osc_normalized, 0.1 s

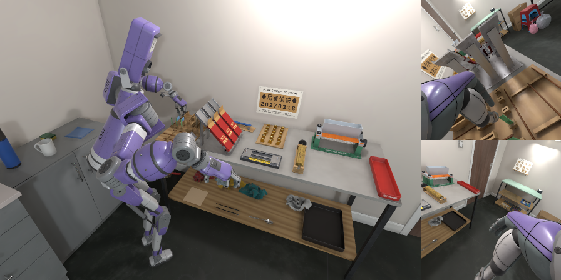R 176 -617 321, 18 19 -97, 76 -65 1, 88, tips 15 -5 124, 24 98 126, 6 98 125, -10 40 66. L 435 296 146, -1 0 -100, -58 82 1, 5, tips 15 -33 124, 16 -61 126, 6 -43 74, -10 -40 66. Base. Camera -164 -1110 881, 44 72 -54, 85 -52 -1

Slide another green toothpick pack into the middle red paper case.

[0.000, 0.000, 0.000, 0.000, 0.000, 0.000, -0.83, 0.000, 0.000, 0.000, 0.000, 0.000, 0.000, 0.000, 0.000, 0.000, 0.000, 0.000, 0.000, -0.001, 0.004, -0.032, 0.006, 0.001, -0.001, 0.89, 0.000, 0.000, 0.000, 0.000, 0.000, 0.000, 0.000, 0.000, 0.000, 0.000, 0.000, 0.000, 0.000, 0.000, 0.000]
